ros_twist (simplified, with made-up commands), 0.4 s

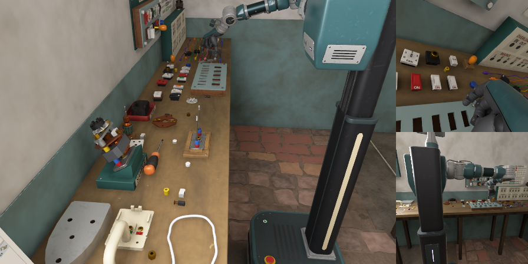R 447 -596 932, 3 4 -100, 79 -62 0, 52, tips 15 1 124, 15 92 125, 7 44 74, -10 40 66, -22 39 60. Base. Camera 352 962 1375, 8 -86 -51, -100 -10 0

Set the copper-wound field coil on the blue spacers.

twist: {linear: {x: -0.021, y: -0.144, z: -0.008}, angular: {x: -0.07, y: 0.05, z: 0.00}}
gripper: {position: 0.052}
thumb: {thumb_x: 0.000, thumb_y: 0.000, thumb_z: 0.000}
index: {index_x: 0.000, index_y: 0.000, index_z: 0.000}
middle: {middle_x: 0.000, middle_y: 0.000, middle_z: 0.000}
ring: {ring_x: 0.000, ring_y: 0.000, ring_z: 0.000}
little: {little_x: 0.000, little_y: 0.000, little_z: 0.000}
cmd_vel: {linear: {x: 0.000, y: 0.000}, angular: {z: 0.000}}
